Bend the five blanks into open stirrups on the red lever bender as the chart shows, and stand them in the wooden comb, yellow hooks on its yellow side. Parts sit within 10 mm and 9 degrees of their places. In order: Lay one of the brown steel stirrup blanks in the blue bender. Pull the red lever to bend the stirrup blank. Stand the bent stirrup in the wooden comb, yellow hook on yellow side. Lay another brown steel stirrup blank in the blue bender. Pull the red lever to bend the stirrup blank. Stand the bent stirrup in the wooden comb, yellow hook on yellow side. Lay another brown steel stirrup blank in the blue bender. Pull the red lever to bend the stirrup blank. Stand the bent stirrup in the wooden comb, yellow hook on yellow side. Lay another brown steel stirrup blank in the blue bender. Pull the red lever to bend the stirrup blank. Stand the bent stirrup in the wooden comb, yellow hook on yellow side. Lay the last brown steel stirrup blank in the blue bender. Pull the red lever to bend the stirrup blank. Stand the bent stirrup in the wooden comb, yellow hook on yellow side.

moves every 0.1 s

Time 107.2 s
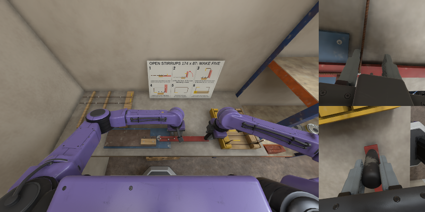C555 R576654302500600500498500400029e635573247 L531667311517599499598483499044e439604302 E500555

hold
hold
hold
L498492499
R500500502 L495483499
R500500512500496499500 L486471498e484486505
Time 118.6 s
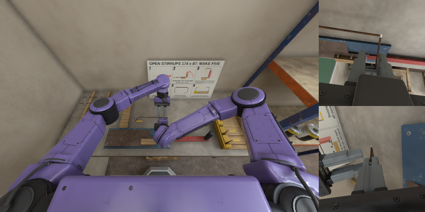C555 R509649325501571570499570429003e582577305 L506651335497586450600498490026e449590306 E500555

R549490498487500500500e560480479 L455491520520514497500e444496502
R561488497483500500500e574477467 L445498517520516496500e434503495
R569486496481500500500e580477455 L439503514520516496500e430506489
R571485496480500500500e578481444 L436505514521516496500e430508483
R572484495480500500500e572485436 L435505513521516497500e432509477
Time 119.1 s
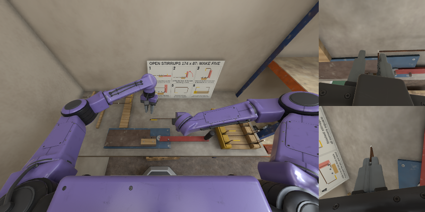C555 R534644324501586551499551414003e608569292 L484651342494597477595498469026e424591305 E500555

R572484495480500500500e563491432 L435505514521516497500e435511471
R572484495480501501500e553497431 L436505515520516497500e439510467
R572484495479501501500e543501433 L436505516520515497500e442508463
R572485495479501501500 L436504517521515497500e445506459
R573485495479500500500 L437504518518516497500e452505459
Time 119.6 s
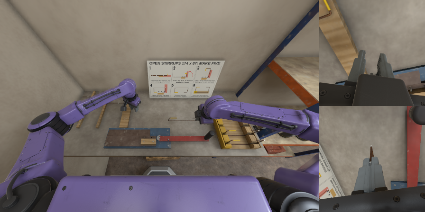C555 R562638322500596526498526404003e629567265 L459652349498600506587505450026e399594292 E500555

R573485495479500500500 L439504518514519498500
R574487495480500500500 L441504517508521499500
R574489495481500500500 L442504516503523501500
R575492496485500500500 L443504516499525502500e485496484
R576495497 L444504516497526502500e491498490
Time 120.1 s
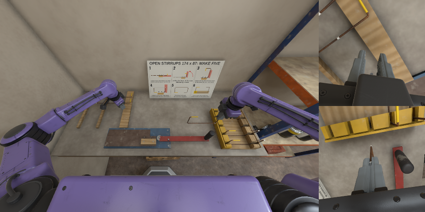C555 R591633320499600503499503400003e635570249 L436654356502599514568509427026e387593281 E500555

R576498498 L445504517496526502500e495499494
R577500499 L445504517496526502500e498499498
R577502499 L444504518496526502500e501499502
R577504499 L444504519496526503500e504500505
R575504499 L444504520496526503500e508501509
